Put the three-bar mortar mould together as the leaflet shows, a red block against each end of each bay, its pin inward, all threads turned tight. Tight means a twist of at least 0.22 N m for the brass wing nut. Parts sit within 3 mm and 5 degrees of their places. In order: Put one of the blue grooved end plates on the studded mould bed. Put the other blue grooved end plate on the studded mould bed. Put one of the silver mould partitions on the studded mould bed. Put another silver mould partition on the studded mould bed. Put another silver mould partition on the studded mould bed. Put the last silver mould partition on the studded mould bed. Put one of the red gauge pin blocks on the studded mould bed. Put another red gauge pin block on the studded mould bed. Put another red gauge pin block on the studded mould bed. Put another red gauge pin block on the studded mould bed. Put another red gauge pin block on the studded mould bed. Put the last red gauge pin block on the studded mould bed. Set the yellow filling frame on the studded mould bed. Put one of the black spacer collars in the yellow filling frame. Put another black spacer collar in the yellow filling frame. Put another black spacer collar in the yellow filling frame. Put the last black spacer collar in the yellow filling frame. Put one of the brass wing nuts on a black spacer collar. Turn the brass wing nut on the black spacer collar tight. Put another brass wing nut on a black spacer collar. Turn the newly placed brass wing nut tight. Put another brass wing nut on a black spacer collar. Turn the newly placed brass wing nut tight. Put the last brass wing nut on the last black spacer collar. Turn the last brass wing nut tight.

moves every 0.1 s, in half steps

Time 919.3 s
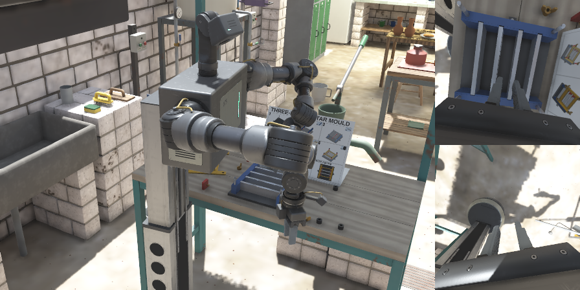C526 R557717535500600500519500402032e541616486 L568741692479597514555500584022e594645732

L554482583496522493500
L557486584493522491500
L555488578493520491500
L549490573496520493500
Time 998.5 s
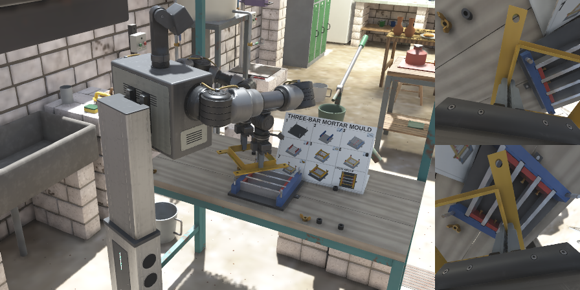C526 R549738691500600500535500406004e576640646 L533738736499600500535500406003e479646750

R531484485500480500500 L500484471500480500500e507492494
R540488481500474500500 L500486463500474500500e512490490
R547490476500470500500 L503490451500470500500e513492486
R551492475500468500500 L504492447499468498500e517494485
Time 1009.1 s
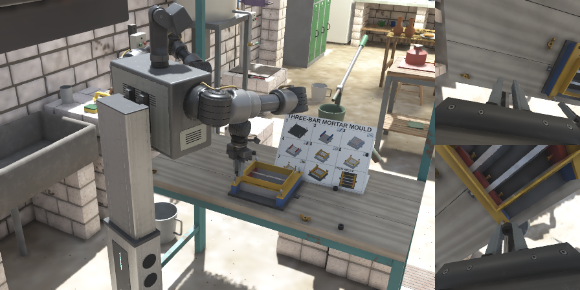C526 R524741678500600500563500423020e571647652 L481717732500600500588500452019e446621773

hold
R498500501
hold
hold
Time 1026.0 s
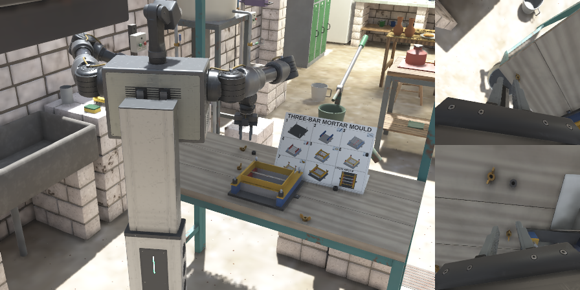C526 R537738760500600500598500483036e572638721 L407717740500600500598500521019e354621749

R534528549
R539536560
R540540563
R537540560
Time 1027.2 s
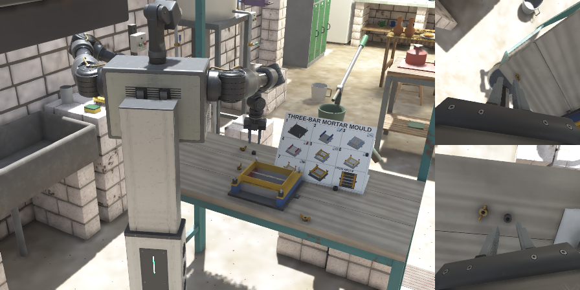C526 R549751779500600500598500483036e559648728 L407717740500600500598500521019e354621749

R500516500
R502532499
R501548498
R500552500
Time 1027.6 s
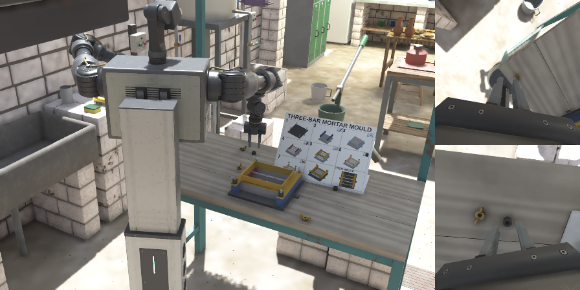C526 R550759779500600500598500483036e557653728 L407717740500600500598500521019e353621749

R498552499
R498542501
R500524500
hold
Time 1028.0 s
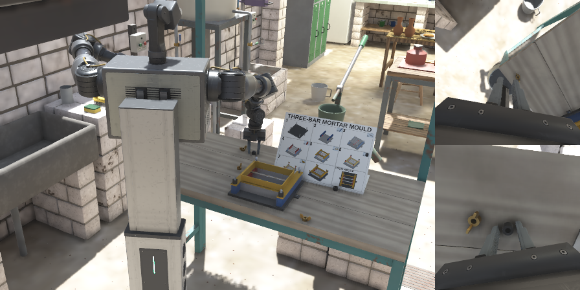C526 R549766779500600500598500483036e552660729 L407717740500600500598500521019e353621749

hold
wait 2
R500500500
R500500500500500500464
hold
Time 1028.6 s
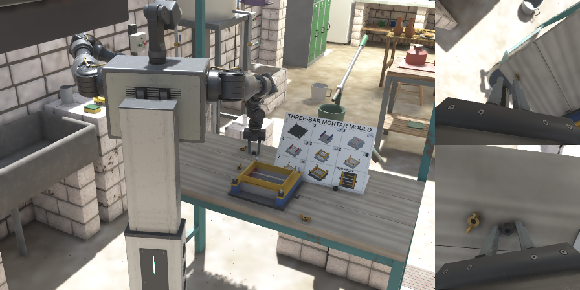C526 R550766779500600500598500483034e552660728 L407717740500600500598500521019e353621749

hold
hold
R500498500
R500484500
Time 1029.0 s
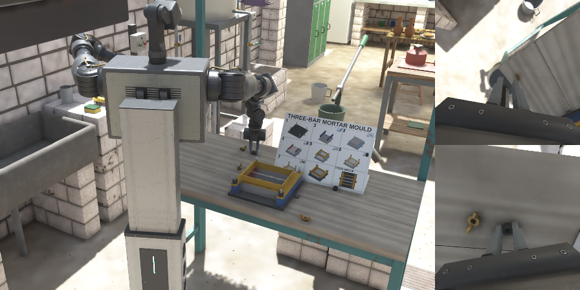C526 R550766779500600500598500483020e552660728 L407717740500600500598500521019e353621749

R500466500
R499442496
R499430488
R496424462
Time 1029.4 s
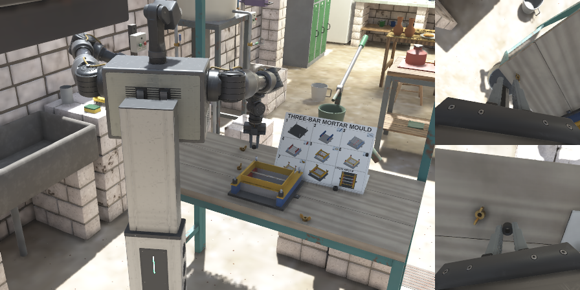C526 R549758778500600501598500483020e559651727 L407717740500600500598500521019e353621749

R493430431e579436462
R497440407
R502456394
R509470390
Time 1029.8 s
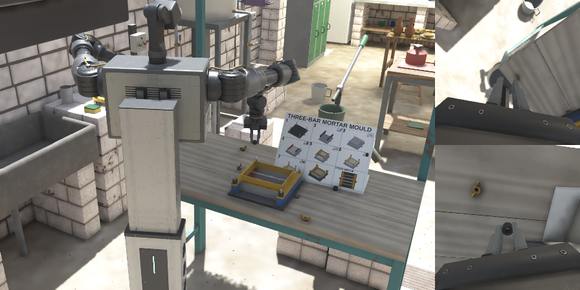C526 R549743761501600501598500483020e576640717 L407717740500600500598500521019e353621749

R517478389
R528486391
R537490394
R548494397e558488417
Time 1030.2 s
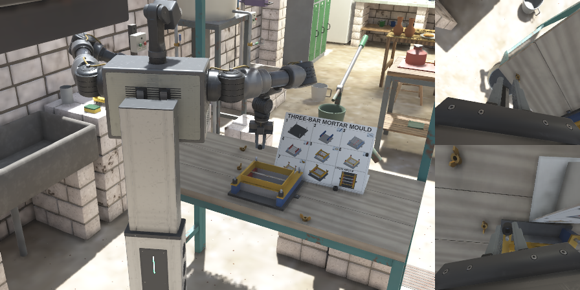C526 R554739738500600501598500483020e590638701 L407717740500600500598500521019e353621749

R558496403
R568500410
R577502418
R583504427
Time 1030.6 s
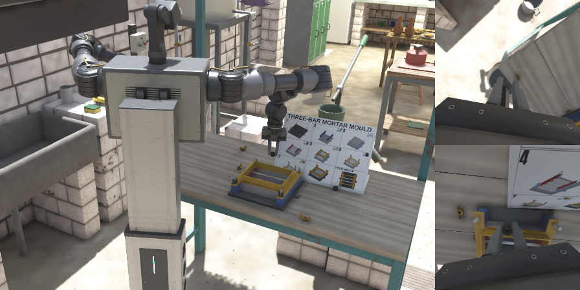C526 R568739719500600500598500483020e601636680 L407717740500600500598500521019e353621749

R589506434
R592508443
R589508454
R575510465
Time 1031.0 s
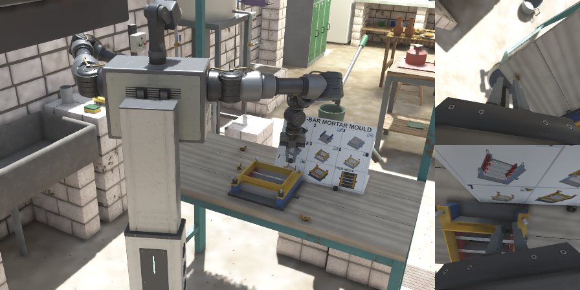C526 R587741707500600500598500483020e607637661 L407717740500600500598500521019e353621749

R556510476
R530506490
hold
R500498500
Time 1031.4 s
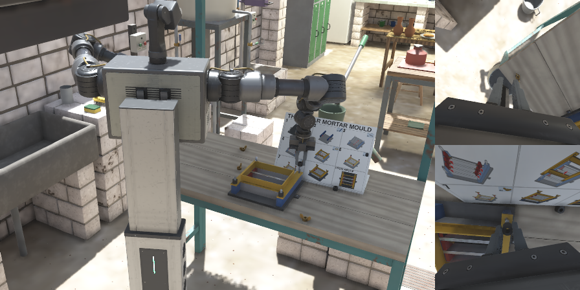C526 R595742704500600500598500483020e607637656 L407717740500600500598500521019e353621749

hold
hold
hold
R501506502
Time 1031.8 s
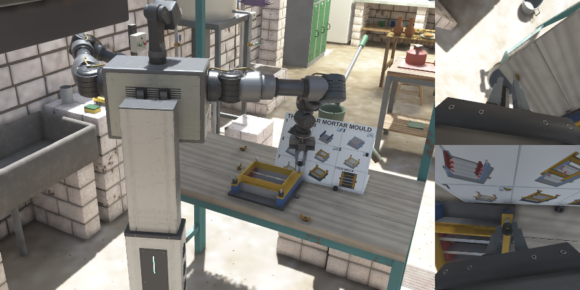C526 R595742704500600500598500483020e607637656 L407717740500600500598500521019e353621749

R501512502
R498514501
R498512501
R499512498
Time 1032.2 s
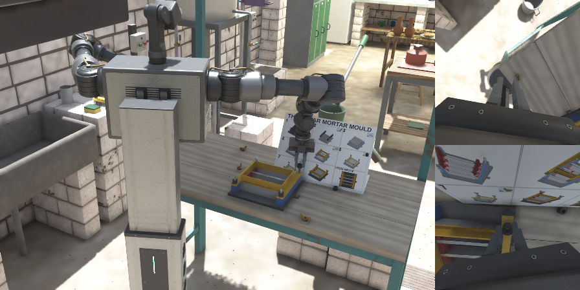C526 R595745704500600500598500483020e607637657 L407717740500600500598500521019e353621749

R499512498
R500508500
hold
hold
hold
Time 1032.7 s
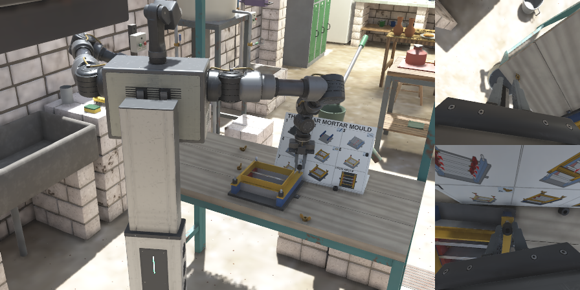C526 R595746704500600500598500483020e607638658 L407717740500600500598500521019e353621749

hold
R500516500
R500532500
R500530500
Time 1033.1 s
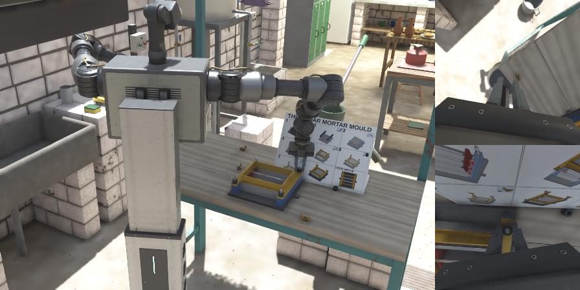C526 R595750704500600500598500483020e607639660 L407717740500600500598500521019e353621749

R500516500
hold
hold
hold
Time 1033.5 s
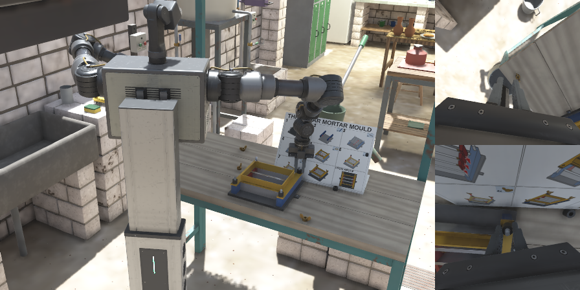C526 R595752704500600500598500483020e606640661 L407717740500600500598500521019e353621749

hold
R500502500500500500516
hold
hold
hold
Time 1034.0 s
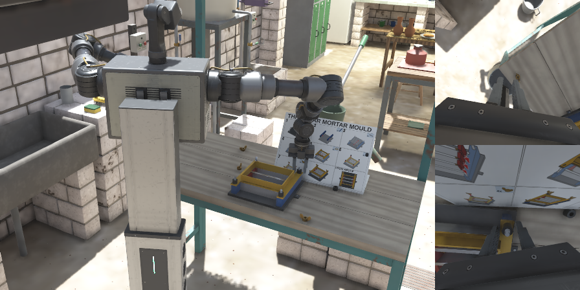C526 R595752704500600500598500482036e606640661 L407717740500600500598500521019e353621749

R500496500
R498476501
R501452498
R521438486505504496500
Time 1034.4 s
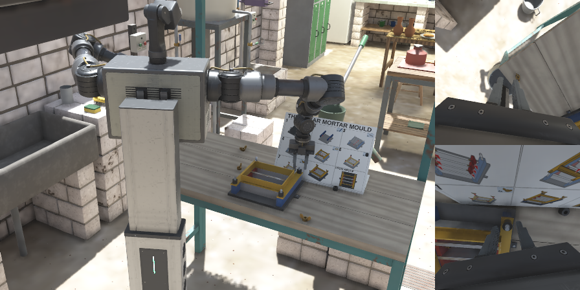C526 R595747704500600500598500483036e607638658 L407717740500600500598500521019e353621749

R546438471511506495500
R573460455518510491500
R591486448522512488500
R600508443525514487500
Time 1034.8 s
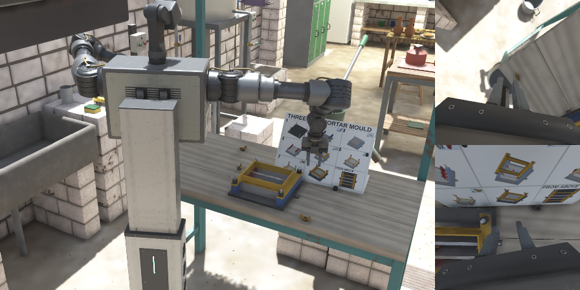C526 R608739696507599511597496476036e607636637 L407717740500600500598500521019e353621749

R603516446525514485500
R602520449524514483500e483500424
R603522451524514483500e483506440
R601526451524514483500
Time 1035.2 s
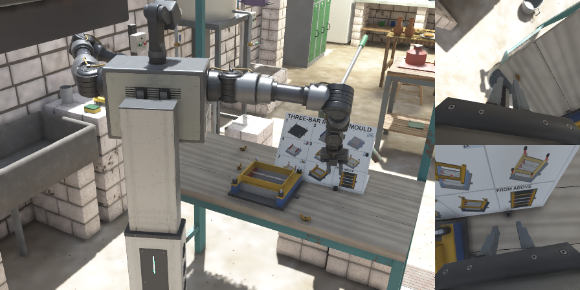C526 R630743685519594527593491465036e604635621 L407717740500600500598500521019e353621749

R604528450522514483500e497496488
R606528454520514484500e506492523
R608526462520512484500e517500560
R611528473517510485500e517516591
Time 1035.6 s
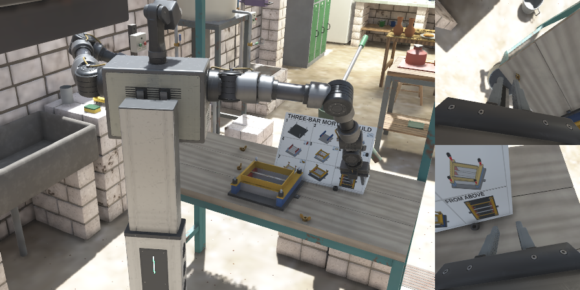C526 R655749674534585539587486453036e605635625 L407717740500600500598500521019e353621749

R608530486511506489500
R597532519
R575540546e491594594
R547546556e483594559
